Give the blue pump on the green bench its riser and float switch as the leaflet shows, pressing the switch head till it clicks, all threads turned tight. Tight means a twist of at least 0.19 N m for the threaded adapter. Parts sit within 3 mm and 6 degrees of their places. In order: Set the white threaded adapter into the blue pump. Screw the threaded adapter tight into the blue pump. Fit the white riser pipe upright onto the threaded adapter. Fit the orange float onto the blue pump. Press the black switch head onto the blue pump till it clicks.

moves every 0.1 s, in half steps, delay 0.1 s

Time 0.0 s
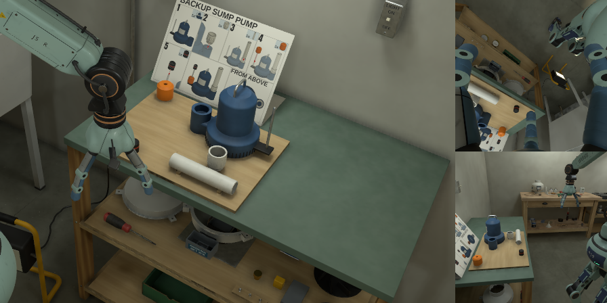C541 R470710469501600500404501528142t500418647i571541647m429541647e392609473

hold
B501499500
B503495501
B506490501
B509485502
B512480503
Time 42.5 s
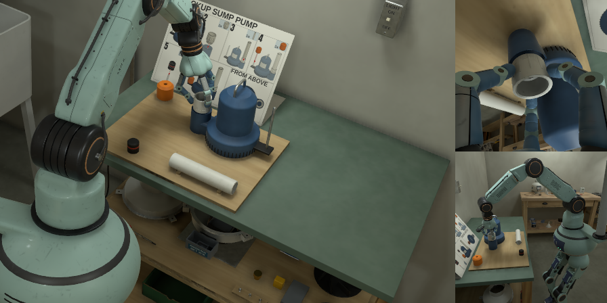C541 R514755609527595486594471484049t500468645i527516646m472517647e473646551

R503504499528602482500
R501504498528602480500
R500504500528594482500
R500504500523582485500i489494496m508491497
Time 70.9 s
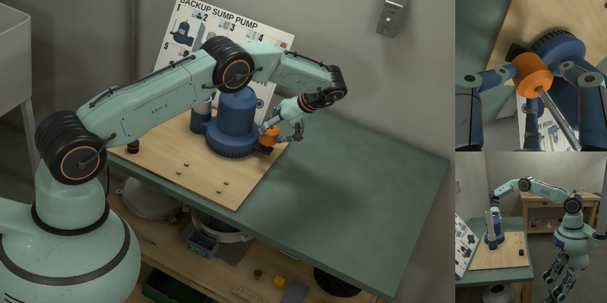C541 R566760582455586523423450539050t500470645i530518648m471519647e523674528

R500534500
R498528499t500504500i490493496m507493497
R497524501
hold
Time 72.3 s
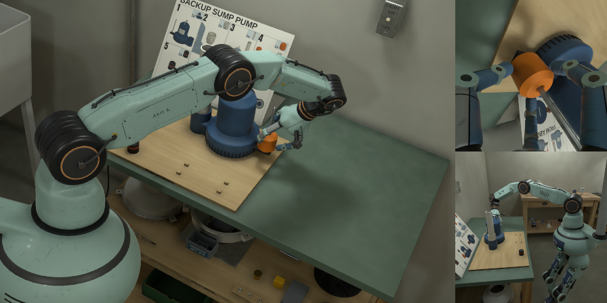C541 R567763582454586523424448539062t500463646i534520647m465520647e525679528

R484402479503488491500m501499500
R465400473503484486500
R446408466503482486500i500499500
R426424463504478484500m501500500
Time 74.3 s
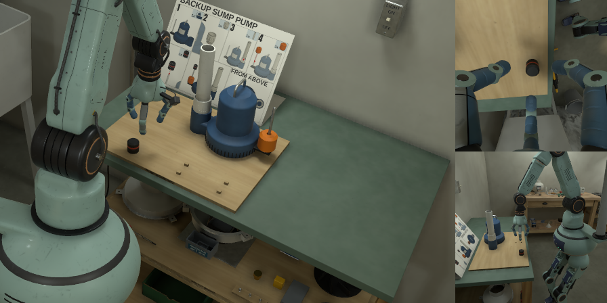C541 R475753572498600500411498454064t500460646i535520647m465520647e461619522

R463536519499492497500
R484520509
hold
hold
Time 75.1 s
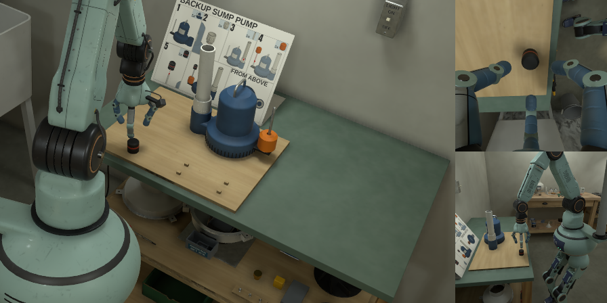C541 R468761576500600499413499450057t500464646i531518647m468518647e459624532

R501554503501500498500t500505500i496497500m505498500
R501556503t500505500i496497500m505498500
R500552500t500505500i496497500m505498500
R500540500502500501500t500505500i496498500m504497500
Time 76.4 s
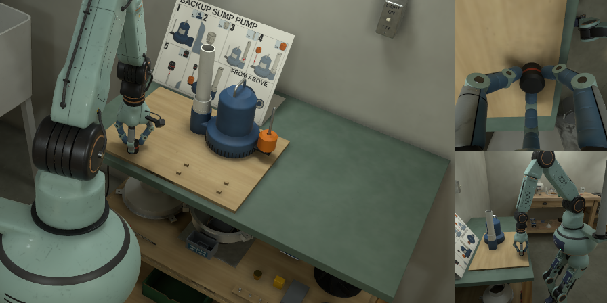C541 R468776576500600500413500450029t500478646i521512646m481511647e461634543

hold
R500496500i469483479m531483478
R505474498t500524487
R511448493500504500500
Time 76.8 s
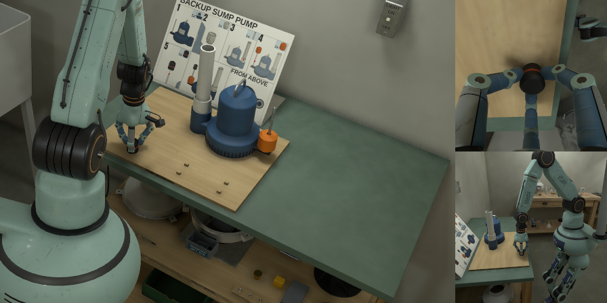C541 R468776576500600500413500450027t500480645i520511646m482511646e461633543

R529428485500508500500
R552418479500512500500
R573420475498514499500
R583428477498516499500
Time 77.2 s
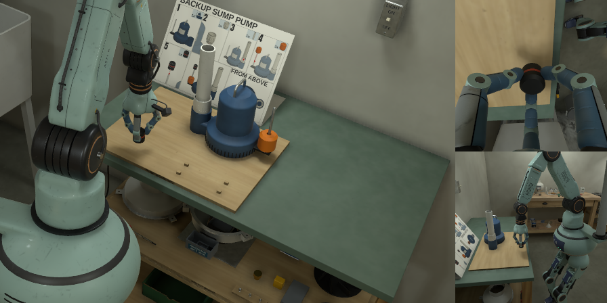C541 R474762573500600501411500455027t500480645i520511646m482511646e462624531

R589436483498518499500
R594440487498520499500
R598444493500520500500
R599446497500522500500
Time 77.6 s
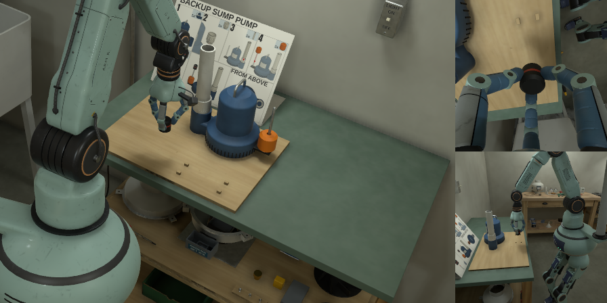C541 R493747569500600500406500467027t500480645i520511646m482511646e466618520

R601446503498522499500
R600450506498522499500
R602454511499522497500
R605456517499520497500
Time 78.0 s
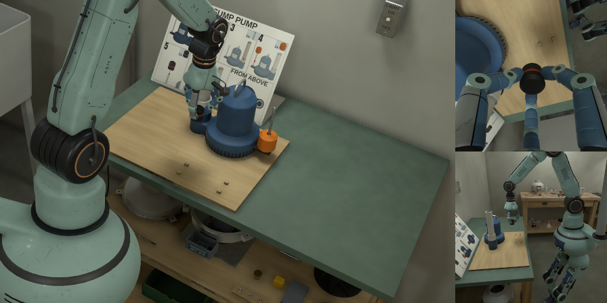C541 R518734569499600500401499485027t500480645i520511646m482511646e474620517

R603458522498520499500
R603462527500520500500
R603468533501520498500
R600474541501518498500
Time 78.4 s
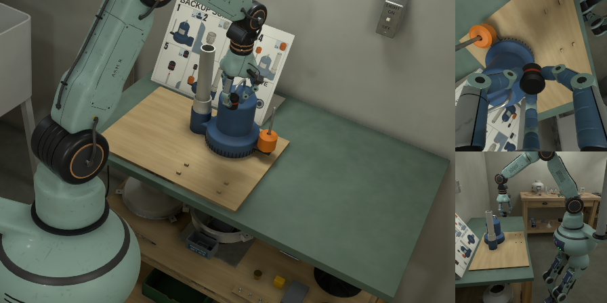C541 R537726574499600500400499498027t500480645i520511646m482511646e482624521

R596486547501514498500
R588500551501512498500
R565516543501510498500
R540524531501506498500
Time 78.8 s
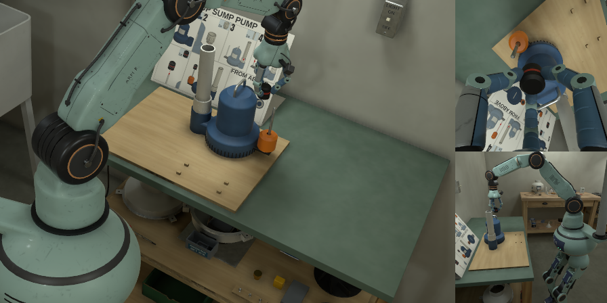C541 R558722583500600500400500509027t500480645i520511646m482511646e495637528

R515518516
R502506505
hold
hold
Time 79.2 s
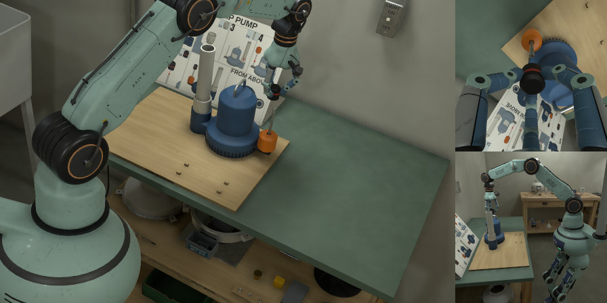C541 R563726587500600500401500512027t500480645i520511646m482511646e500643532

R507506488
R511514476
R509518476501500503500
R505520485
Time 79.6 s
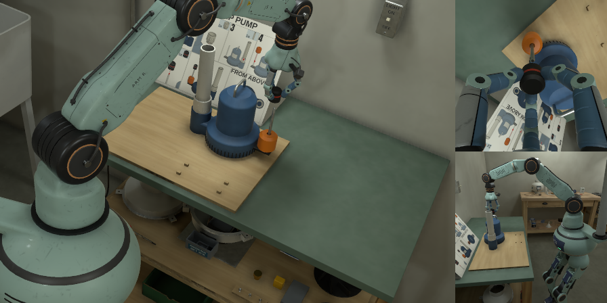C541 R564727585500600500401500512027t500480645i520511646m482511646e500643531

R502522494
R500522500
R500518500
R500518500
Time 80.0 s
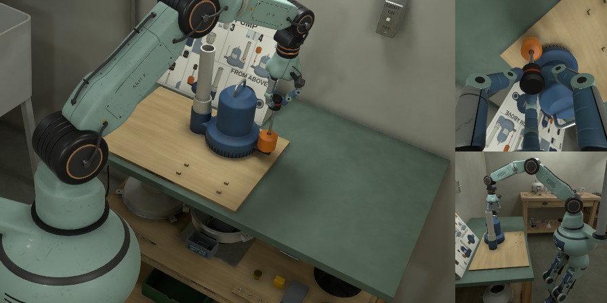C541 R565732583499600501401499512027t500480645i520511646m482511646e501643530

R500518500
R499522502
R499524502
R499526502
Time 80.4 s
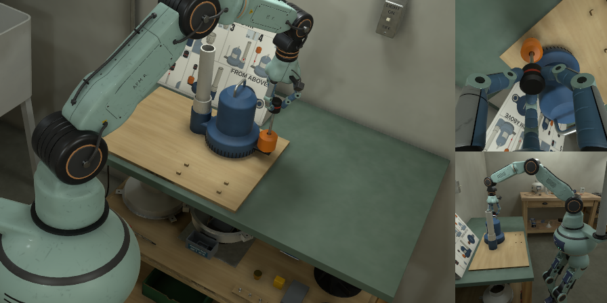C541 R565734583500600501401500512026t500480645i520511645m482511645e502644531

R499522502
hold
hold
R499512502
R499506502
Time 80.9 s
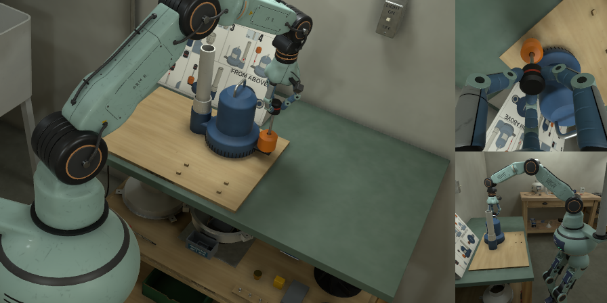C541 R565735583500600501401500512026t500480645i520511645m482511645e502644531

R499502502
R500498500
hold
R499498502
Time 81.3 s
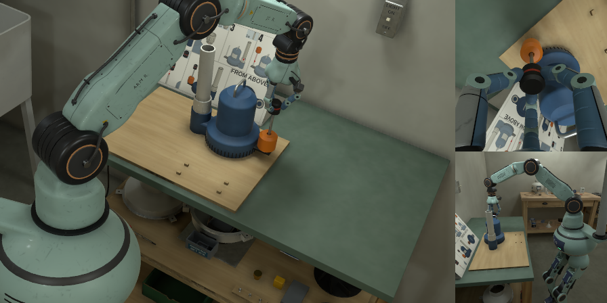C541 R565735583499600500401499512027t500480645i520511646m482511646e502644531

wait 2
Rt500512494i483490491m517490491
R500496500t500499500i499500500m501500500
Rt500498500i501501500m498501500
R500492500t500497500i503502500m497502500
R500474500t500490500i508505500m491505500
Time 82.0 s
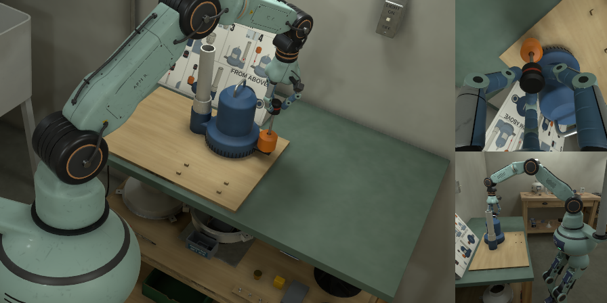C541 R565734583499600500401499512032t500477646i522512646m480512646e502644531

R498454499t500480500i518511499m483510500
R492434493i513508500
R484420486t500490500m491505500
R467428469
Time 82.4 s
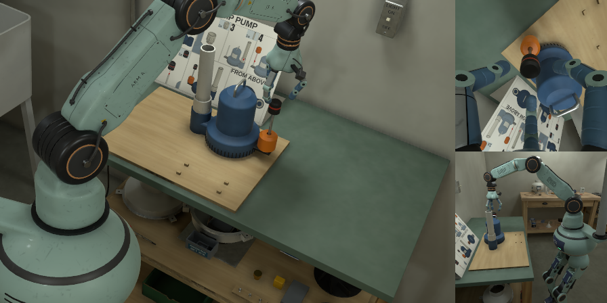C541 R564723582500600501401500512067t500458646i537521646m465521646e500641529

R452446457
R455468460
R468482471
R486494486
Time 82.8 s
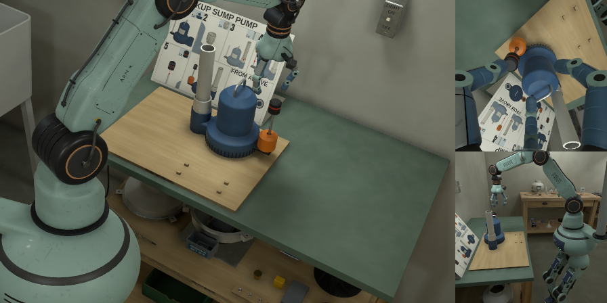C541 R555713574500600501401500512069t500457646i537521646m463521646e490629522

R497498497
hold
hold
hold
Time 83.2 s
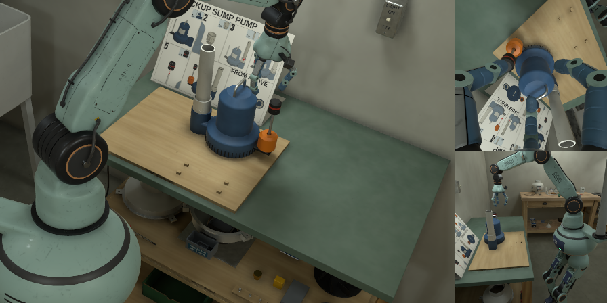C541 R554712573499600501401499512069t500457646i537521646m463521646e489628520

hold
hold
hold
hold
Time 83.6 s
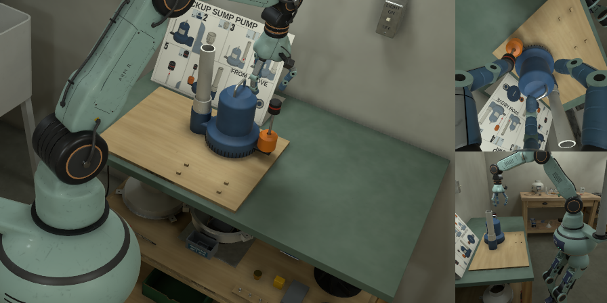C541 R554712573499600501401499512069t500457646i537521646m463521646e489628520

hold
hold
hold
hold
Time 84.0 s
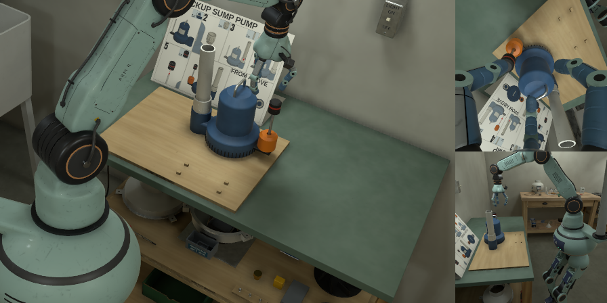C541 R554712573499600500401499512069t500457646i537521646m463521646e489628520

done
